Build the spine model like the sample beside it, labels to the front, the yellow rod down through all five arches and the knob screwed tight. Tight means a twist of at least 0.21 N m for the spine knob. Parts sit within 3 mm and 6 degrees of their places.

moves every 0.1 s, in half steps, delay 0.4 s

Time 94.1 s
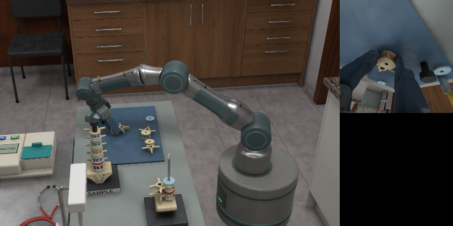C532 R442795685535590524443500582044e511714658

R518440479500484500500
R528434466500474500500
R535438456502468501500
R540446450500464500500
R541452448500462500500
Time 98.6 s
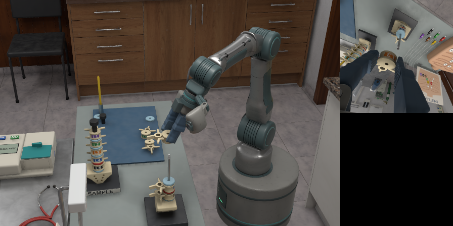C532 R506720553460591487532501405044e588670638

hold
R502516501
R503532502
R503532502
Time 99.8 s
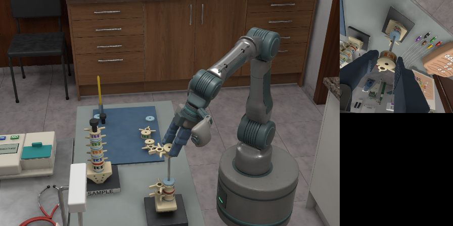C532 R508730549461591484538500407044e588670637

R502540504
R503554502500498500500
R502564501
R502564501
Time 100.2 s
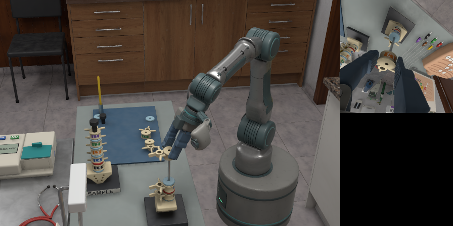C532 R507734549461591484538500407044e588670637

R503560502
R503554502500498500500
R503540502
R503522502
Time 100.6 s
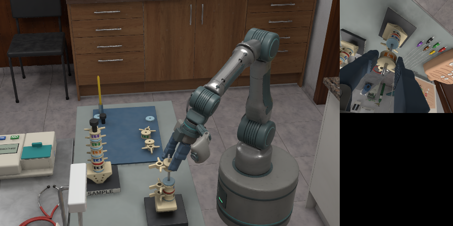C532 R507747550461591484538500408044e587670636

R503508502
hold
hold
R502498501500500500513
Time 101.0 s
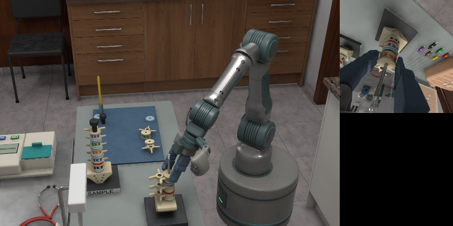C532 R508758550462591484539500408044e586671634

hold
hold
hold
hold
hold
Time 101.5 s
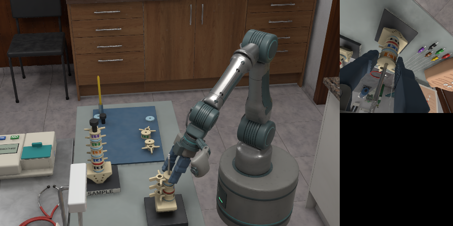C532 R508759550461591484539500408044e586671634

R502496501
R504496498
R505498496
hold
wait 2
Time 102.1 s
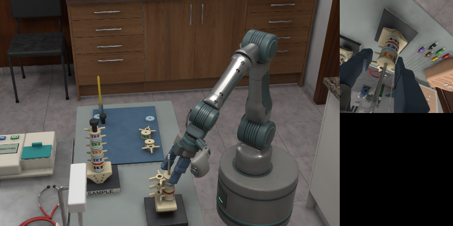C532 R508759549462591484539500408057e586671634

R514484508
R528470516
R542456534499504502500
R539452554499510502500
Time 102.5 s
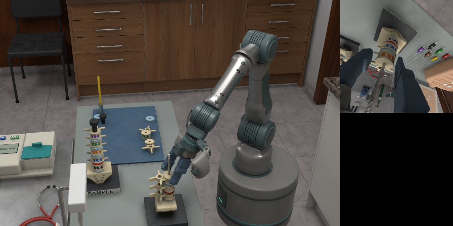C532 R508759549462591484539500408057e586671633

R508468579498518499500
R474494595498524499500
R456506602498526499500
R455508604500528500500
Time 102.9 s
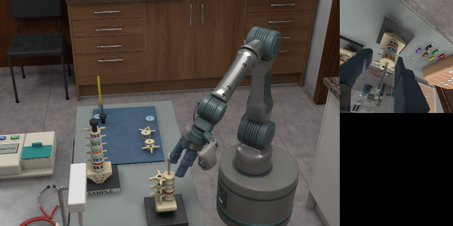C532 R514752554460590484537500407057e590670639

R454508605500530500500
R455508604499530502500
R455508604499528502500
R454508605500528500500
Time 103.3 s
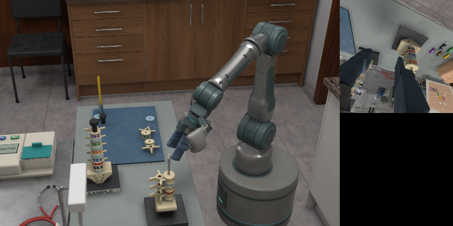C532 R509751574459591490520498402057e597669649

R452508604502528501500
R452508604500530503500
R453510602500530503500
R449512602502528501500
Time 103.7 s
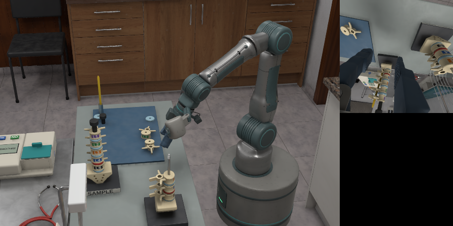C532 R499753596458591497499496400057e601670651

R446512599502528501500
R446512599500530503496
R444514598500530503500
R441516596500530503500
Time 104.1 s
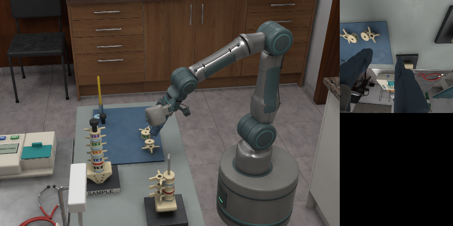C532 R489755618458591505478495403057e601670649

R436518592500528503500
R434518591500528503500
R436520589500528503500
R432522587500530503500
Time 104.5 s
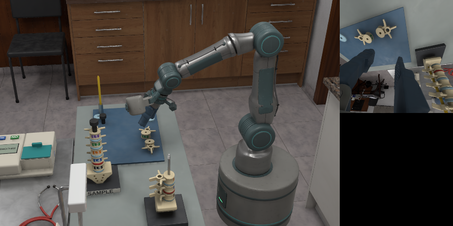C532 R477759639460591513457494410053e593669646

R429522584502530504500
R428524583502528504500
R429524582500528503500
R429524582500528503500
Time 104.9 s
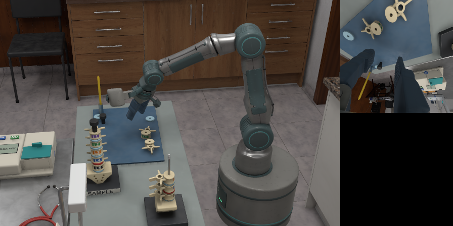C532 R463763658462590520439493421053e578671646

R429526582502528504500
R427526580502528504500
R427524580500528503500
R427524580500528503500
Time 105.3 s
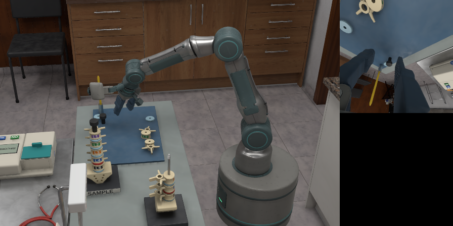C532 R447769676467590528424492436053e560676650

R430528580502526504500
R434530575502526504500
R444534561502522504500
R458538546502516504500
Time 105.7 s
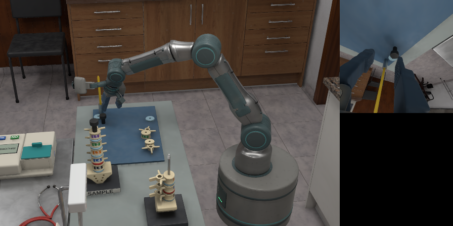C532 R431775694473590534412491454053e541685656

R474538528502510504500
R486534515
R495518504502502501500
R500504500
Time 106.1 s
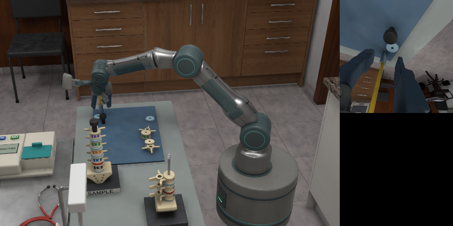C532 R418782709478590538405490470053e525699663

hold
hold
hold
hold
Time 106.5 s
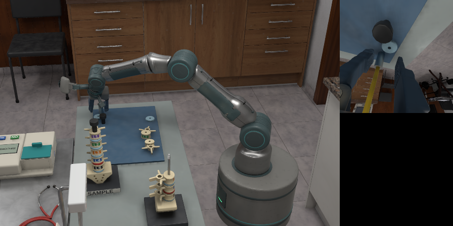C532 R415788712479589540404489474053e519706665

R504498495
hold
R502496497
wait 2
R502518497
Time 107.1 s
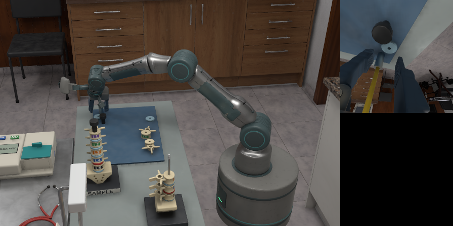C532 R415789712479589540404489473053e519706665

R504536495
R504536495
R504522498
R503508500
hold
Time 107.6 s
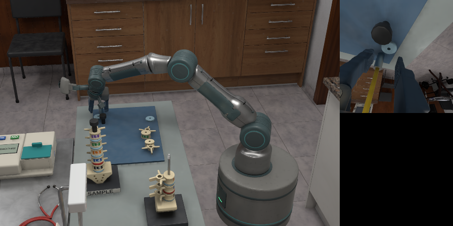C532 R415790711479589540404489474053e519706665

R504498498500500500482
hold
hold
R501498498
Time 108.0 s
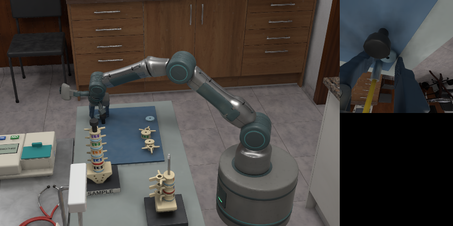C532 R416796711479589540404489473053e518707665

hold
hold
hold
R503498500500500500490
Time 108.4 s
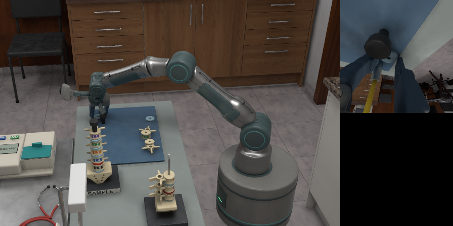C532 R416796711479589540404489473041e518707665

hold
hold
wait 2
R501478498
R504458495
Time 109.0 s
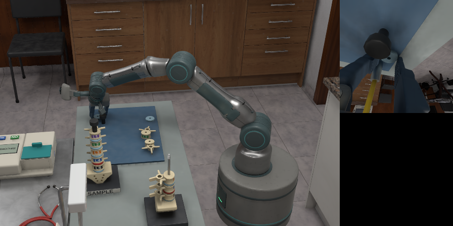C532 R416796711479589540404489473041e518707665

R510436487500496503500
R516426475502490501500
R528428453500482500500
R539440432498476499500
R548450416500470500500
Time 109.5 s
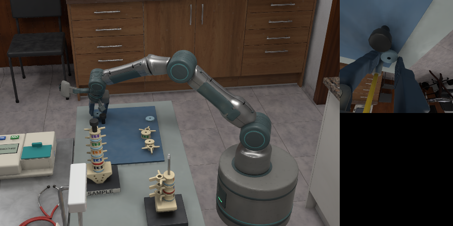C532 R416791711479589540404489473041e519706665

R551458408500466500500
R552462407498466499500
R552462407498466499500
R552462407500466497500
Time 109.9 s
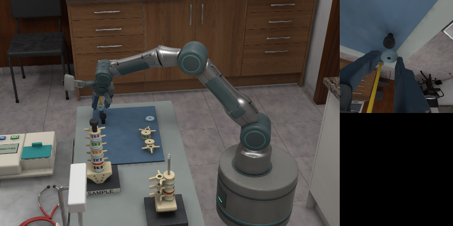C532 R422777699472589536410488459041e529695660

R554464405500466497500
R552464407498466499500
R554462405498466499500
R554462405498466499500
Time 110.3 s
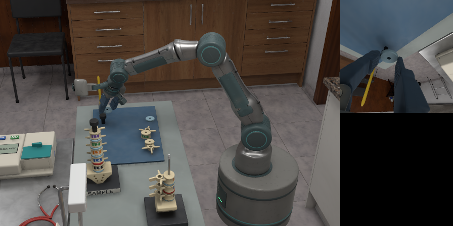C532 R433769679463589528424489437041e546682652

R552462407498466499500
R552462407497466498500
R554464405497464498500
R554464405498464499500
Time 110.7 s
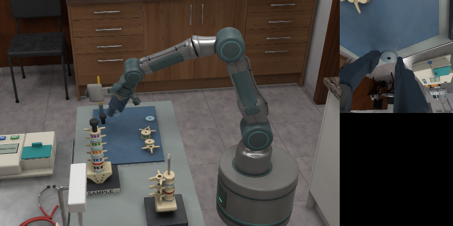C532 R445761659458589518442489419041e561675647

R555462406498466499500
R555462406498466499500
R554462405498464499500
R554462405498464499500
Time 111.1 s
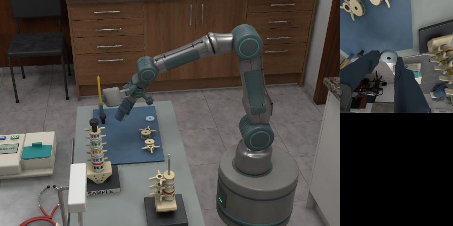C532 R456753638455589506466489407041e575671645

R554462408498466499500
R555462406500466497500
R554462405500464497500
R554462405498464499500
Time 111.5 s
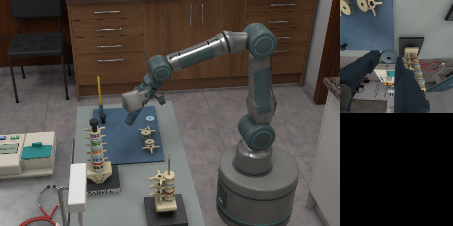C532 R468745618454589495491489401041e587670645

R555462406497466498500
R557462408497466498500
R555462406498464499500
R555462406498464499500
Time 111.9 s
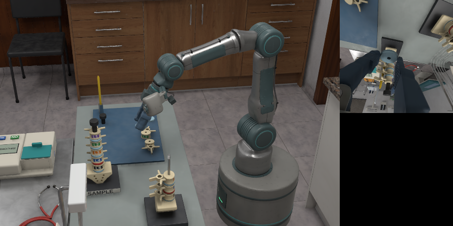C532 R479738597458589484517490402041e593669646

R555460406498464499500
R555460406498466499500
R556464409498466499500
R549472422498470499500
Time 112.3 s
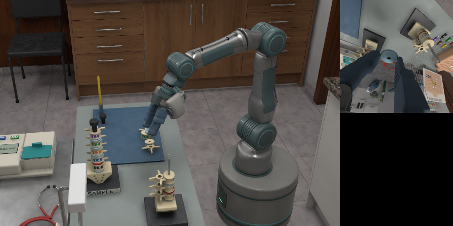C532 R491730577464589473542490410041e595669646

R538482436498476499500
R527500458498484499500
R515512476498490499500
R509510492
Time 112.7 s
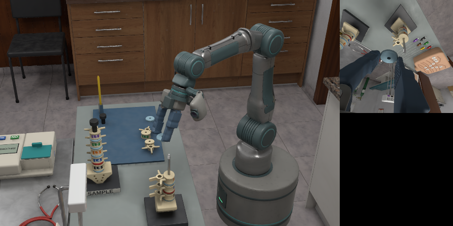C532 R503723557472589465563490423041e592669644

R503502500
hold
hold
hold
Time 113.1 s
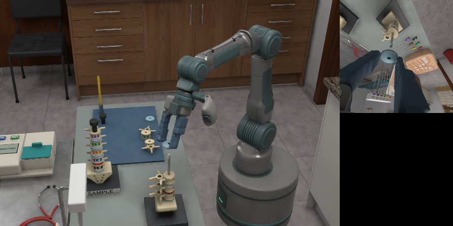C532 R507724549476589462571489430041e590670642

hold
R502498504
R501498506
R501496506
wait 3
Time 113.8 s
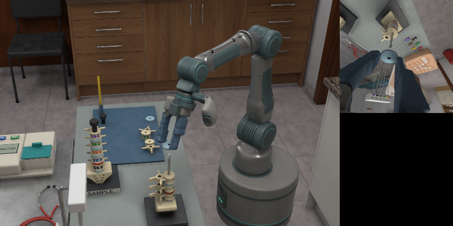C532 R507724549476589462571489430041e590670641

R503514502
R503532502
R502532501
R502522501
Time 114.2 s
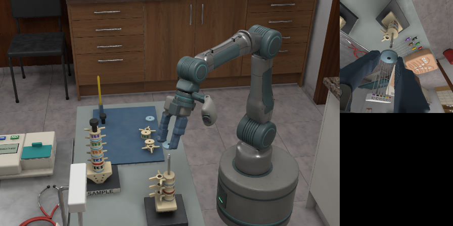C532 R507724549476589462571489430041e590670642

R503510502
R503502502
hold
hold
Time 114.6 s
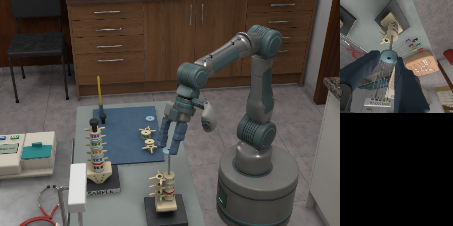C532 R507730549476589462571489430041e590670642

R500502503
R500508503
R502514501
R502518501
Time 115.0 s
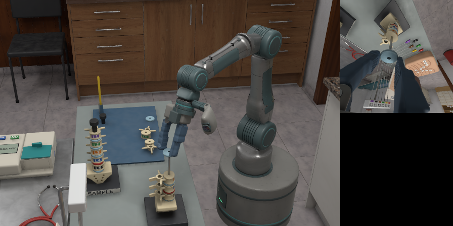C532 R508731549476589462571489430041e590670642

R502528501
R502540504
R502550504
R503552502
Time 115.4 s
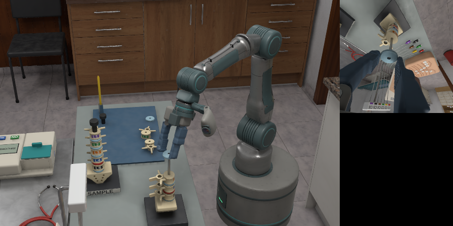C532 R507734549476589462571489430041e590670642

R502548501
R502542501
R502530504
R502518504
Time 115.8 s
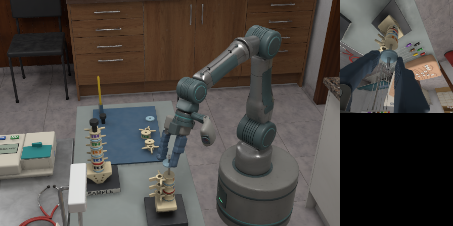C532 R507744550476589462571489430041e589670641

hold
hold
R502498501
hold
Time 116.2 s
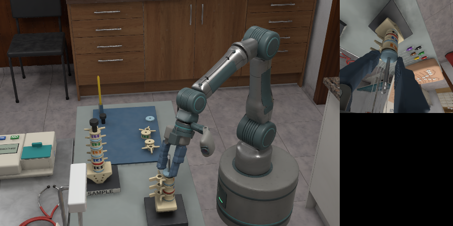C532 R507752549476589462571489430041e588670640

hold
hold
R500498503500498500512
hold
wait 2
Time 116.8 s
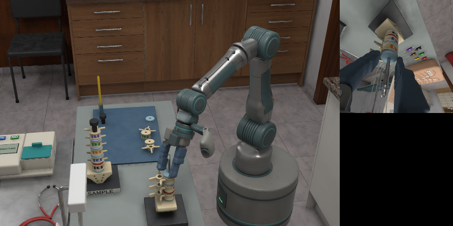C532 R507753549476589462571489430041e588670639

hold
hold
R503498502
R506498499
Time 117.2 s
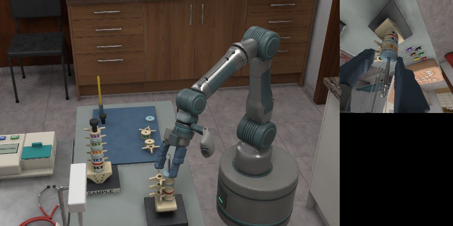C532 R507753549477589462571489431053e588670639

R506498499
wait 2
R513488512
R528478526
R545462544
R551458558500504500503
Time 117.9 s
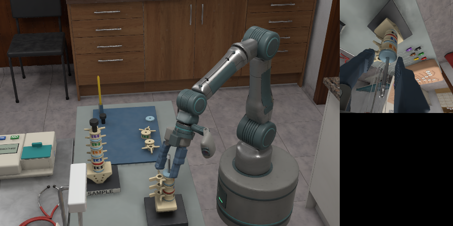C532 R508753549477589462571489431053e588670639

R536468569500516500500
R514486575501528498500
R492504571503534500500
R478514563503536500500
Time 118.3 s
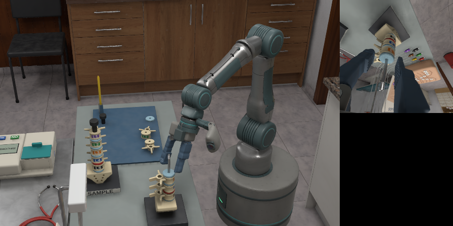C532 R513749554476589462571489431053e594669645

R473518560503538500500
R473518560503538500500
R476516559503536500500
R476516559503536500500
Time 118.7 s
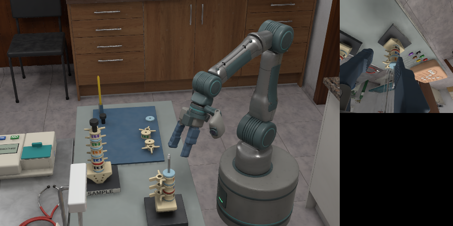C532 R517745569470589467558489419056e604670655

R476516559504536501500
R476516559504538501500
R476516559503538500500
R477516560503536500500
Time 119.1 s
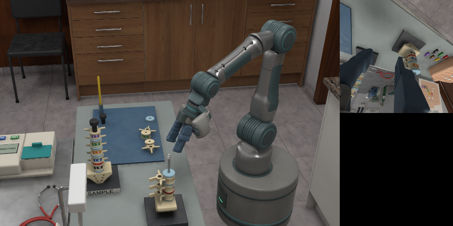C532 R511750582463590478533490406056e606670656

R477518560503536500500
R478518559503536500500
R477516558503536500500
R477516560503538500500
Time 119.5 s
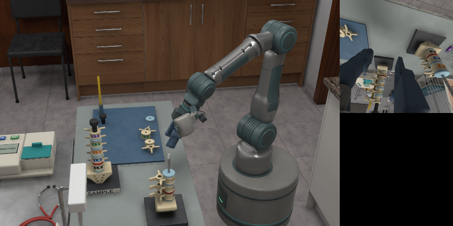C532 R505754595459591490505492400056e606670655

R477516560503538500500
R478516559500536500500
R478516559500536500500
R478516559503536500500
